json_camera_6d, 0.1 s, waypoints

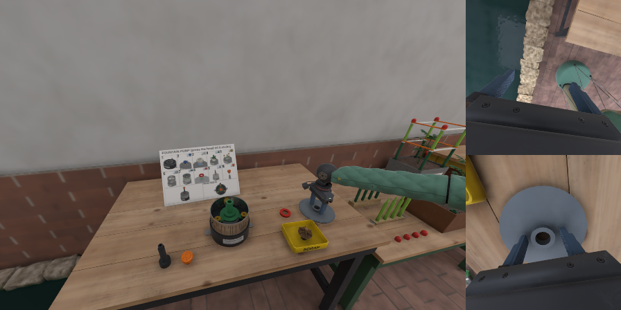R 432 269 845, 0 90 44, -20 -43 88, 64. L -634 216 225, 0 90 44, 98 -9 19, 110. Base. Camera 637, 0 -90 -44
{"right": {"position": [0.432, 0.269, 0.845], "rotation": [-0.979, 0.086, -0.183, -0.202, -0.429, 0.881], "gripper": 0.064}, "left": {"position": [-0.634, 0.216, 0.225], "rotation": [-0.215, -0.428, 0.878, 0.977, -0.092, 0.194], "gripper": 0.110}, "base": [0.000, 0.000, 0.000]}

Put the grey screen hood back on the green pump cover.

{"right": {"position": [0.434, 0.270, 0.844], "rotation": [-0.978, 0.091, -0.190, -0.210, -0.426, 0.880], "gripper": 0.024}, "left": {"position": [-0.635, 0.217, 0.225], "rotation": [-0.215, -0.429, 0.878, 0.977, -0.092, 0.194], "gripper": 0.110}, "base": [0.000, 0.000, 0.000]}
